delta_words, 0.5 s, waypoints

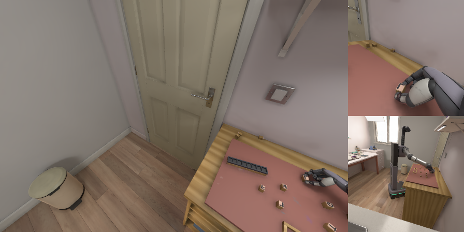R 582 554 233, -52 82 25, 44 0 90, 10, tips 13 23 105, 13 53 105, 5 37 61, -8 34 54. Base. Head 0 40. Camera 1441, 0 64 77, 100 0 0

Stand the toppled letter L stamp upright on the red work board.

R right 3 down 1 near 1 close 2t500502500i500498500m500500500r500500500 B500500500 E500500
